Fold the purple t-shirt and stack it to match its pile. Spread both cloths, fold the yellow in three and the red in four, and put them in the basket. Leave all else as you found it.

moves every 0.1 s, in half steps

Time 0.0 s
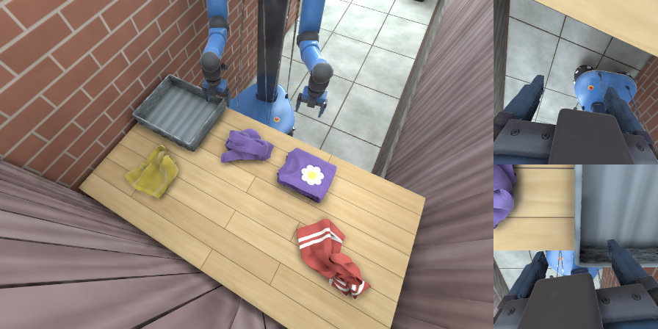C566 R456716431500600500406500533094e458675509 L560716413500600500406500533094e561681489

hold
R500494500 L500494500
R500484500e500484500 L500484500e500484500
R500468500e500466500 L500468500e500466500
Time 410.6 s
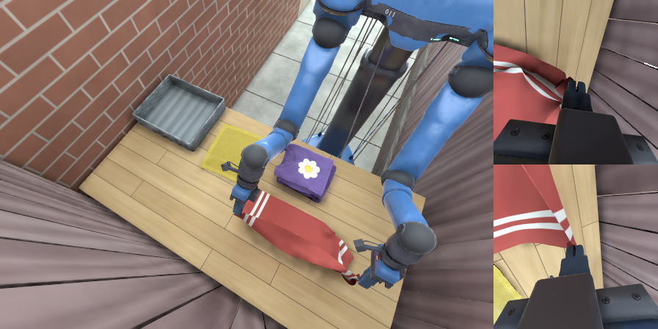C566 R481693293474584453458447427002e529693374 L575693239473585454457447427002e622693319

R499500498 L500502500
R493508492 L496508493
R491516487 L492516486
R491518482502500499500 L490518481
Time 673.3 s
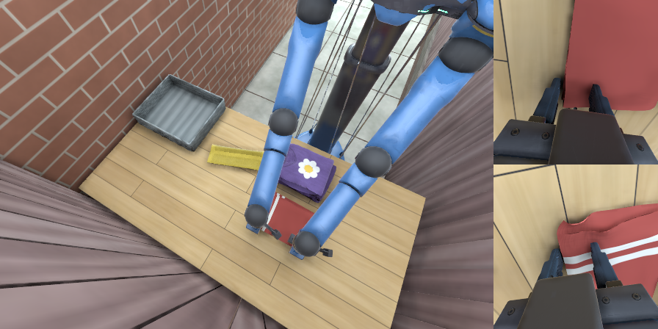C566 R500742293505600508550491586045e521661361 L538742271505600508550491586046e586660323

R501506502502500499491 L502508504502500499491
hold
R500506504 L503508505
hold
R502506504502500499490 L503508505504500498490
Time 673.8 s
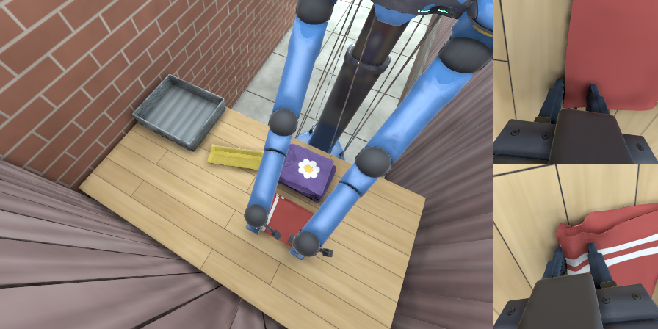C566 R500742293505600508550491586037e521661361 L538742271504600508550491586037e587661323

R502508504
R499508503502500499490 L505508504502500499490
R499508503500500500490 L505510504502500499490
R501508502500500500491 L504510503502500499490
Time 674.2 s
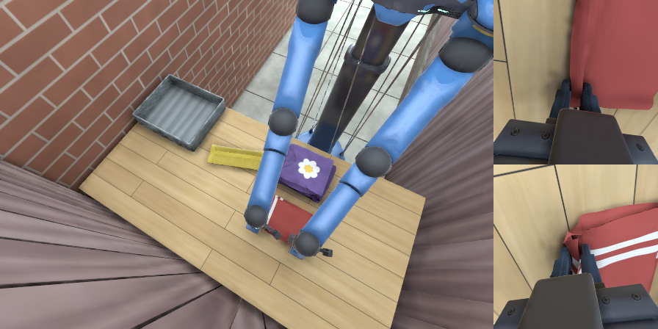C566 R500742293505600509550490586018e521660360 L538742271505600509550490586019e586659322

R501508502500500500491 L504510503502500499490
R499510503502500499494 L503512501502500499493
R499510503502500499494 L503510501502500499493
L503510501499500498493
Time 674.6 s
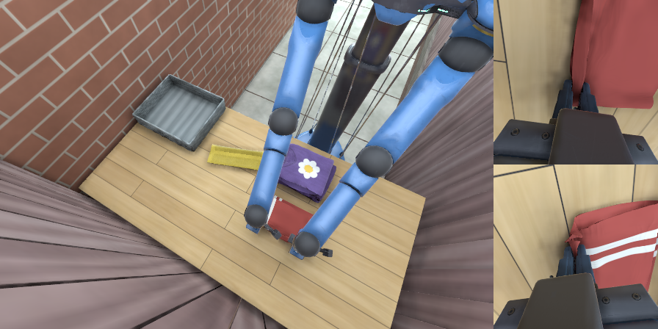C566 R500741293505599509550490586007e521659360 L538742272505599509550490586014e586658322

hold
R499510503
L503510501502500499500
hold
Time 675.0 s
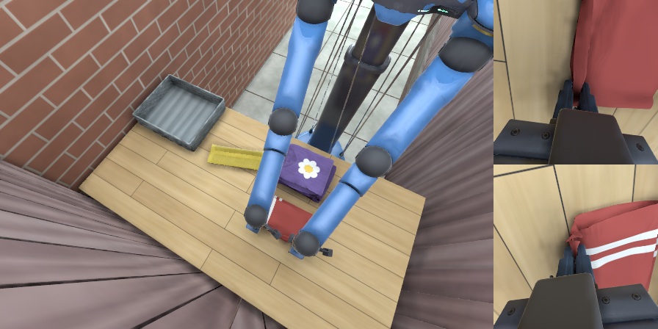C566 R500741293505599509550490586007e521660360 L538742272505599509550490586013e586659322

hold
hold
R501506502 L503508501
R501504502 L503504501
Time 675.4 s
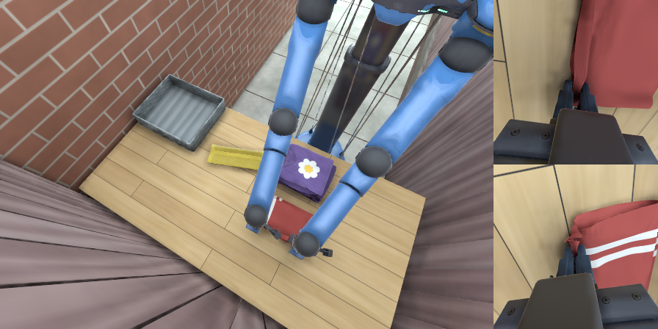C566 R500741293506599509550490586007e521660361 L538742272505599509550489586013e586659322

R499502503501500502500 L503500501
R499498503 L504496503
R501488506496500502500 L503486505496502500500
R504476512495500503500 L505474509495502503500
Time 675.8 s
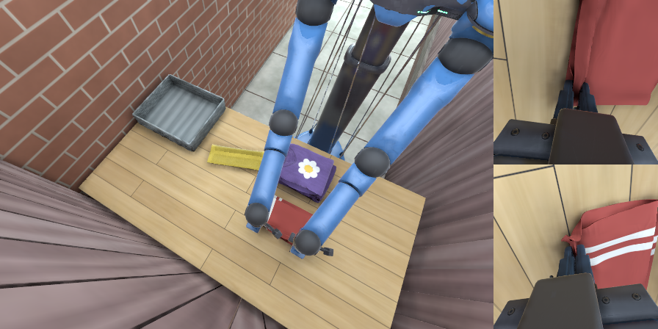C566 R500739294504600508550491586006e522665363 L538740272505600507550491586012e588664325

R506472515495500503500 L507468512495500503500
R507470512496500505490 L507466510495500503500
R506470511496500505500 L507468510495500503500
R506470511495500503500 L507470510495500503500
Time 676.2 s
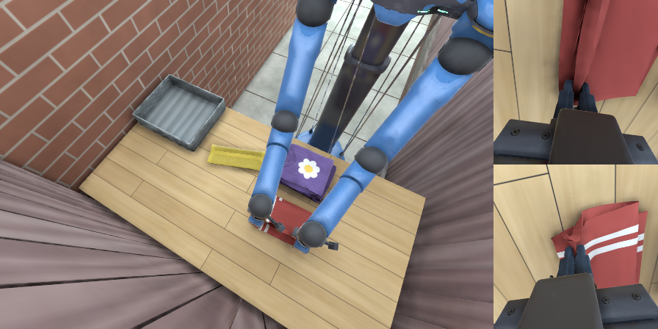C566 R501732297501600503550496587005e525674370 L540732275502600503550496586012e593673331

R506470511495500503500 L505470509495500503500
R506472511495500503500 L505472509495500503500
R503484505 L504482507
R501494502
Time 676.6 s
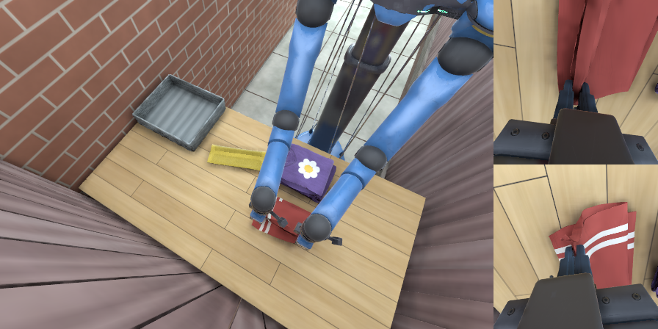C566 R502728298500600500550500587005e526678374 L541727276500600500550500586012e595678334

hold
hold
hold
hold
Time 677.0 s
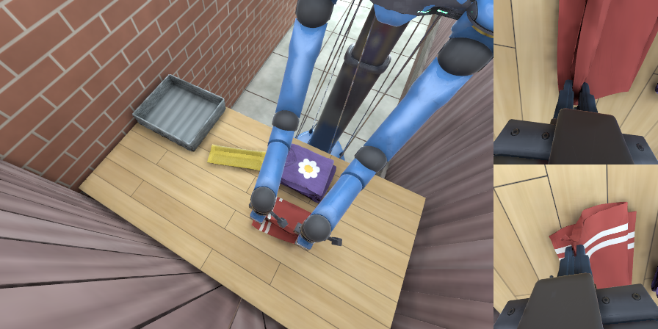C566 R502728298500600501550499587005e526678374 L541728276500600500550500586012e595677334

R497512495498502501500 L497510495
R494524489 L493524488498500501500
R491528487 L491528484
R492528486 L492528486
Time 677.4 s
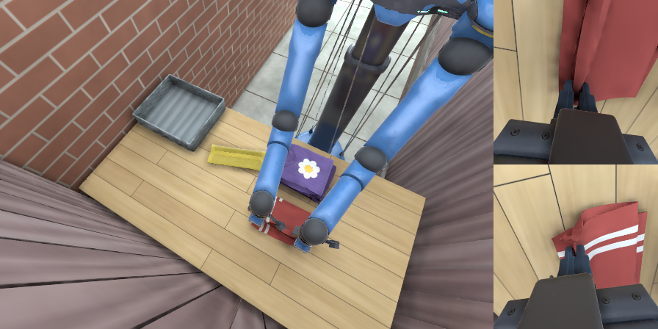C566 R501733296500600500551500586005e526676372 L539733273500600500550500586012e594676332

R495528491 L494526489
R497526495 L496526493
R497524495 L497526495
R497524495 L498526496
